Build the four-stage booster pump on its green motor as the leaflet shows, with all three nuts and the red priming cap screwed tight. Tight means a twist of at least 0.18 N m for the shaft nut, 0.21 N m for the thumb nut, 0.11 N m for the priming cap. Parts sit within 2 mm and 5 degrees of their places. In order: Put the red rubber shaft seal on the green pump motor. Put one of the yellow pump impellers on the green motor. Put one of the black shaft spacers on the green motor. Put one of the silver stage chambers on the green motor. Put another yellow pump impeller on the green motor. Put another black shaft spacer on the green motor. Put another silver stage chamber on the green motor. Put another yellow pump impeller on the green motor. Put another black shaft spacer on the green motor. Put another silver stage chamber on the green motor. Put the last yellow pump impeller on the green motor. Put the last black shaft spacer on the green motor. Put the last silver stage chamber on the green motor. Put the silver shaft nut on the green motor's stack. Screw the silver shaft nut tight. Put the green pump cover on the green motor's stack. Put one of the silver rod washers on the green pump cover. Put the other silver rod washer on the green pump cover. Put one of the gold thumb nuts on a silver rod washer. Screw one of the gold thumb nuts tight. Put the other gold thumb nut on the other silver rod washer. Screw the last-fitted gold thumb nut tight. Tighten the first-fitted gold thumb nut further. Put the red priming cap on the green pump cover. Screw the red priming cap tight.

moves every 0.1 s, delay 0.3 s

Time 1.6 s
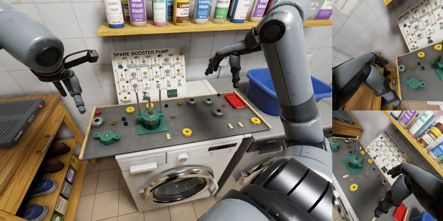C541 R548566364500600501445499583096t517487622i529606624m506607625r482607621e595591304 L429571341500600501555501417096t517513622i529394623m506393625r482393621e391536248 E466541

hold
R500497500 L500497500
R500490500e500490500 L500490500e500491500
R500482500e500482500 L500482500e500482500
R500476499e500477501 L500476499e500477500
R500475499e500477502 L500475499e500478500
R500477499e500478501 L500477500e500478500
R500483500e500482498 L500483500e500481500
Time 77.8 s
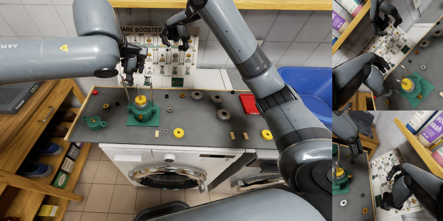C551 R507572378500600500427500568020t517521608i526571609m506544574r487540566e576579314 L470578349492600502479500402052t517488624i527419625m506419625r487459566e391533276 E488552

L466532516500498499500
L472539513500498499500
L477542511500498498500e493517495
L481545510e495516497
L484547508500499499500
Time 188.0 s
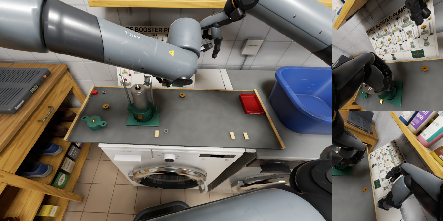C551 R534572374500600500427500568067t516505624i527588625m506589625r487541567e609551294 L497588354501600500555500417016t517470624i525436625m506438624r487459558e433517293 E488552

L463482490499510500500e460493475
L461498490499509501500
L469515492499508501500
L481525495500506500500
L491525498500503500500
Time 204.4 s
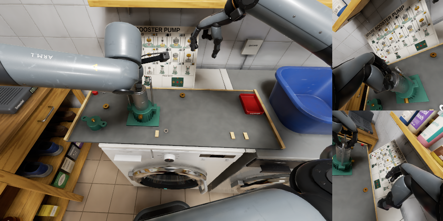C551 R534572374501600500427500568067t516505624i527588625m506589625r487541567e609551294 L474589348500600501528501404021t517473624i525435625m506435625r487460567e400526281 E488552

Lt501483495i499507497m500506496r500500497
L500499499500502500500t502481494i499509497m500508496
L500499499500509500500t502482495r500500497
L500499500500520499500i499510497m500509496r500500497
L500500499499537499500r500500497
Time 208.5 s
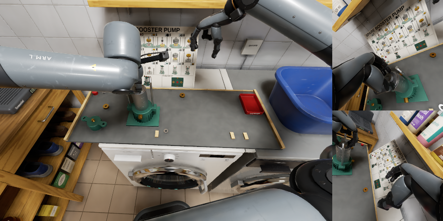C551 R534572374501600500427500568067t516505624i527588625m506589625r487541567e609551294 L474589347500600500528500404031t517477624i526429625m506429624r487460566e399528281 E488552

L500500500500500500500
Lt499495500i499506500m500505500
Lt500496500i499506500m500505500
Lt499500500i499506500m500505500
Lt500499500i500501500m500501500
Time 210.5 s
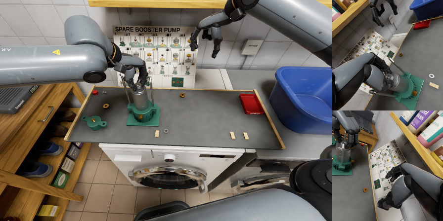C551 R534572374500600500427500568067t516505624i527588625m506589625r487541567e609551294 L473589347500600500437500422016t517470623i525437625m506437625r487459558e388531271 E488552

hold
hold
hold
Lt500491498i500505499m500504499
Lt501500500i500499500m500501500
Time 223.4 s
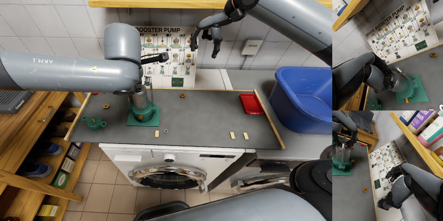C551 R534572374501600500427500568067t516505624i527588625m506589625r487541567e609551294 L473589347500600501529501404019t517473624i525437625m506436625r487460566e398531282 E488552

L500500499500528500500t501483495i499510496m500507496e483501484
L500500498500543499500t502482495i499510497m500508497r500500497
L499500498500550499500m500508497r500500497
L499500498500549499500i499510497r500500497
L499500499500547499500r500500497e492500490
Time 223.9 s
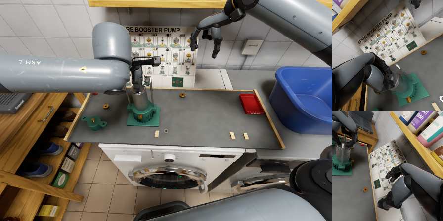C551 R534572374500600500427500568067t516505624i527588625m506589625r487541567e609551294 L473589347500600500499500400017t517471623i525438625m506437624r487459564e395531279 E488552

L499500499500545499500t501484495i499511496r500500497
L499500499500542499500
L500500499500527499500r500499497e502512507
hold
L499499499500502500500
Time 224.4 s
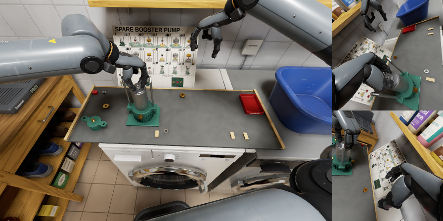C551 R534572374500600500427500568067t516505624i527588625m506589625r487541567e609551294 L473589347500600500422500437016t517470623i525437625m506437625r487459559e388533272 E488552

Li499510497r500499499
L500500499
Lt501487496i499508498m500507497
Lt500495499i500503499m500503499
Lt500501500i500499500m500499500r500501500
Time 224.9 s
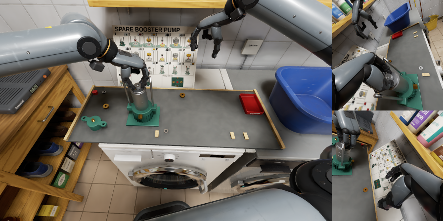C551 R534572374500600500427500568067t516505624i527588625m506589625r487541567e609551294 L473589347500600500413500451016t517470623i525438625m506437625r487458557e388536273 E488552

Lt500501500m500499500
Lt500502500i500498500m500498500
Lt500502500i500498500m500498500
Lt500505500i501494500m500495500r500500501
Lt500504500m500495500r500501505
hold
Lm500499500r500501506
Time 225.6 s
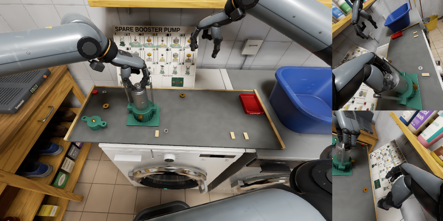C551 R534572374501600500427500568067t516505624i527588625m506589625r487541567e609551294 L473589347500600500413500451022t517473623i525435625m506434625r487459557e388536273 E488552

L500499500500498500500i500499500r500500506
L500499500500484500500i500499500
L500500500500468500500
L500500499500459500500
L501499499500457500500
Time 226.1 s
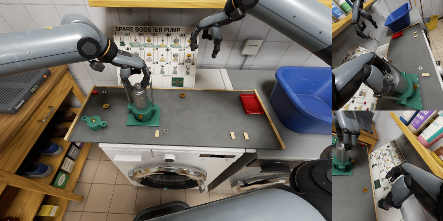C551 R534572374501600500427500568067t516505624i527588625m506589625r487541567e609551294 L473589347500600500413500450030t517477623i526430625m506429625r487460564e388536273 E488552

L501499500500456500500
L501500501500456501500
L501500501500455501500e522494522
L501499501501455501500
L500499501501468501500
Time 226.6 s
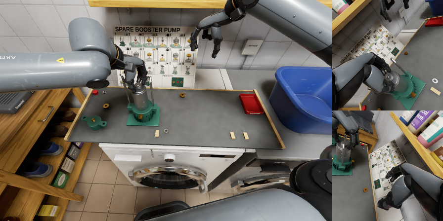C551 R534572374501600500427500568067t516505624i527588625m506589625r487541567e609551295 L473589347501600500468500405031t517477623i526429625m506430625r487460566e389532273 E488552

L500500500500487501500
hold
hold
hold
hold
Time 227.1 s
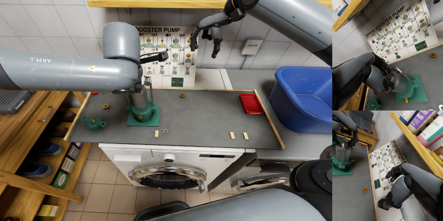C551 R534572374500600500427500568067t516505624i527588625m506589625r487541567e608551294 L473589347501600501529500404031t517477623i526429625m506430625r487460566e398531282 E488552

Lt500496500i500505500m500504500
Lt500495500i499506500m500506500
Li499506500
Lt500496500i499506500m500506500
Lt500501500i499506500m500506500
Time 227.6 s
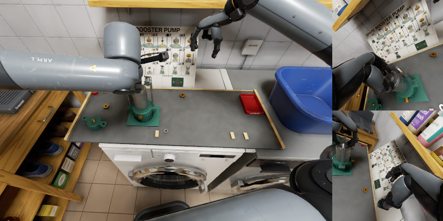C551 R534572374500600500427500568067t516505624i527588625m506589625r487541567e609551294 L473589347500600500529500404029t517476623i526430625m506430625r487460566e398531282 E488552

Li500501499m500506500
Lt501495499i500504499m500502499
L500500499t501486497i499507498m500504497r500500498
Lt502481495i499509497m500506496r500500497
Lt501487496i499508497m500505497
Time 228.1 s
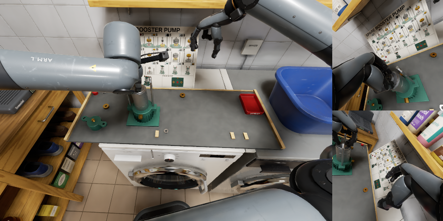C551 R534572374501600500427500568067t516505624i527588625m506589625r487541567e609551294 L473589347500600500529500404020t517474624i525437626m506438626r487460566e398531282 E488552

L500500500500502500500t502488497r500500497
L500500500500508500500r500500497
L500499499500519500500
L500500499500535499500r500500497e479503480
L500500499500547499500
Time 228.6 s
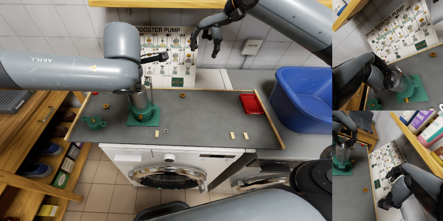C551 R534572374501600500427500568067t516505624i527588625m506589625r487541567e609551294 L473589347500600500527500404017t516471623i525437625m506438624r487459563e398531282 E488552

L500500499500550499500t501487496i499509498r500499497
L500500499500548499500t501485495i499510497m500506497
L500500499500546499500t501483495i499512497m500507498r500499498
L500500500500544500500m500508497r500499499
L500500500500535500500r500499499
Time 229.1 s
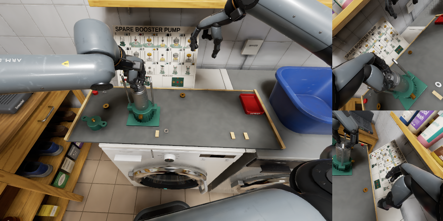C551 R534572374501600500427500568067t516505624i527588625m506589625r487541567e609551294 L473589347500600500462500407017t517471623i525436625m506438624r487459559e389533273 E488552

L500500499500518500500m500507497
hold
L500500499500501500500t502485496i499510497m500505498
Lt502488496i499509497m500504498
Lt502486496m500505498
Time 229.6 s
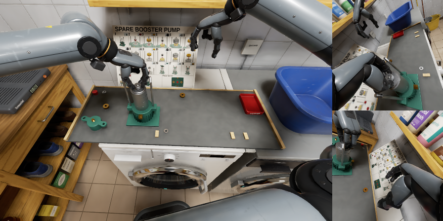C551 R534572374501600500427500568067t516505624i527588625m506589625r487541567e609551294 L473589347500600500413500450016t516471623i525437625m506439624r486458557e388536273 E488552

Lt501492498i500505498m500503499
Lt500499500i500501500m500501500
Lt500501500i500499500m500499500
Lt500501500i500499500m500499500
Lt500502500i500498500m500498500
Lt500502500i500498500m500497500
Lt500506500i501493500m500493500r500501503
Lt501504500i500495500r500501505
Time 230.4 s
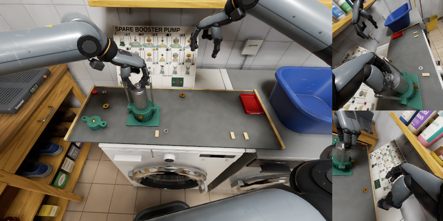C551 R534572374501600500427500568067t516505624i527588625m506589625r487541567e609551294 L473589347500600500413500451021t516473623i525434625m506436625r486457557e388536274 E488552

Lt501502500r500501505
Lr500501506
L500500500500492500500r500501505
L500500500500475500500r500501504
L500499499500462500500
L501499499501458500500
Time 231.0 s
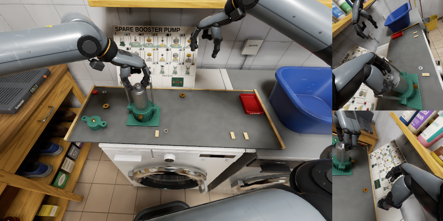C551 R534572374501600500427500568067t516505624i527588625m506589625r487541567e609551294 L473589347500600500413500451031t517477623i526429625m506429625r487459562e388536274 E488552

L501500500501457501500
L501500500500456501500
L501500501500455500500
L501500501501455500500e523494522
L500500500501461501500
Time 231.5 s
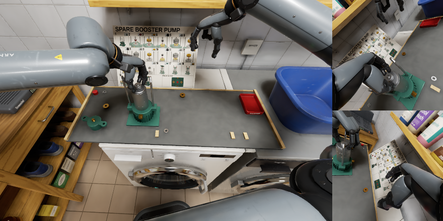C551 R534572374501600500427500568067t516505624i527588625m506589625r487541567e609551295 L473589347500600500460500408031t517477623i526429625m506429625r487460566e389532273 E488552

L500499500500477502500
hold
hold
hold
hold
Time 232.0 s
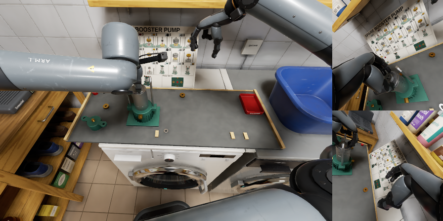C551 R534572374501600500427500568067t516505624i527588625m506589625r487541567e608551294 L473589347501600500528500404031t517477623i526429625m506429625r487460566e398530282 E488552

Lt500497500i499506499m500504500
Lt500496500i499507499m500505500
Lt500496500m500505500
Lt500496500i500505500m500505500
Li500499500m500505500
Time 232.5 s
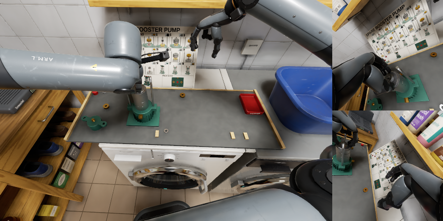C551 R534572374501600500427500568067t516505624i527588625m506589625r487541567e609551294 L473589347500600500529500404030t517477623i526430625m506430625r487460566e399530282 E488552

Lt500497500m500505500
L500500499500502500500t500502500m500503500
L500500500500508499500t500495499i500504500m500502499
L500501500500519499500t501489497i499508499m500505497r500500497
L500501499500536499500t501491498i499506499m500504498
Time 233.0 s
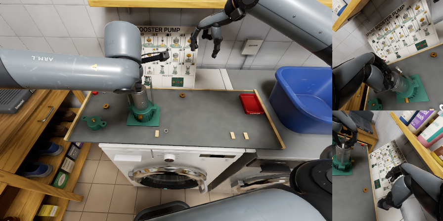C551 R534572374501600500427500568067t516505624i527588625m506589625r487541567e609551294 L473589347500600500529500404020t517472623i525434625m506437625r487460566e399530282 E488552

L500500499500548500500r500500497e477504477
L500500499500550499500t500491498i500505498m500505498r500500497
L500500499500548499500t500489497i499507498m500506498r500500497
L500500499500545499500t500487496i499508498m500507497r500500497
L500500499500544499500t501485496m500508497r500500497
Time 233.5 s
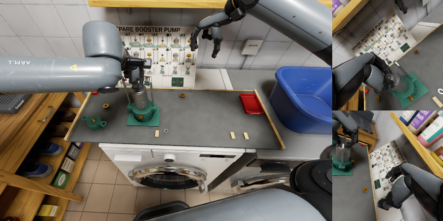C551 R534572374500600500427500568067t516505624i527588625m506589625r487541567e609551294 L473589347500600500480500402017t518471623i525436625m506438624r487460563e391532275 E488552

L500500499500535499500t501485495i499509497
L501500499500518500500r500499498
hold
L501500499500501500500t501486496i499507498m500507497r500499499
Lt501484496i499508498r500499499
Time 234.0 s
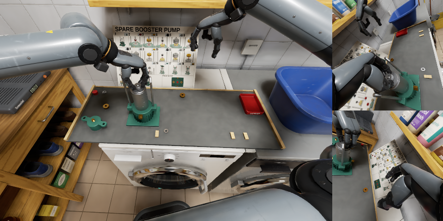C551 R534572374501600500427500568067t516505624i527588625m506589625r487541567e609551294 L473589347501600500415500447016t517470623i525437625m506438624r487460559e388535273 E488552

Lr500499499
Lt501491498i500504499m500504499
Lt500499500i500501500m500501500r500501501
L500500499t500501500i500499500m500499500r500501501
Lt500502500i500498500m500498500
Lt500502499i500498499
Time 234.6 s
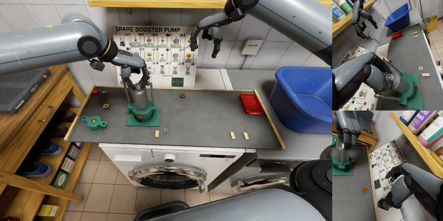C551 R534572374501600500427500568067t516505624i527588625m506589625r487541567e609551294 L473589347501600500413500451016t517471623i525437625m506438624r487458557e388536274 E488552

Lt500502500i500497500m500498500
Lt500504500i500495500m500493500r500501503
Lm500492499r500501506
Li500497500m500495499
Li500498500m500499500r500500505
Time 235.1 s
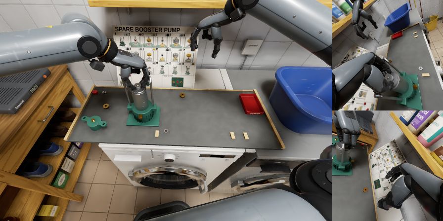C551 R534572374501600500427500568067t516505624i527588625m506589625r487541567e609551294 L473589347501600500413500451023t516474623i525434624m506435625r487459558e388536274 E488552

L500500500500492500500r500500503
L500500500500475501500
L500499500500462501500r500500501
L501499499501458500500r500500501
L501500499501457500500
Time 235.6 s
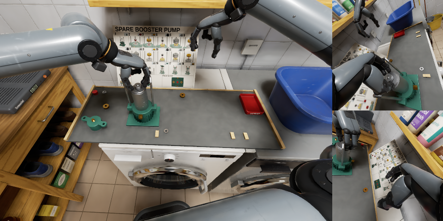C551 R534572374501600500427500568067t516505624i527588625m506589625r487541567e609551294 L473589347500600499418500443031t516477623i526429625m506429624r487460565e388536273 E488552

L501500500500456500500
L500500501500455500500
L500500502501455501500
L501499501501460501500e525493522
L500499500500477501500
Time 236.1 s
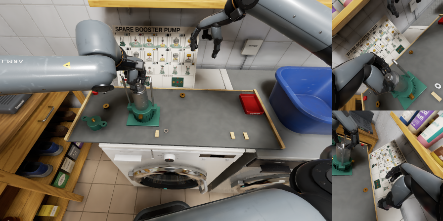C551 R534572374501600500427500568067t516505624i527588625m506589625r487541567e609551294 L473589347501600499484499401031t516477623i526429625m506429625r487460566e390532274 E488552

hold
L499500500500499501500
L499500500
hold
Lt500497500i500504500m500504500
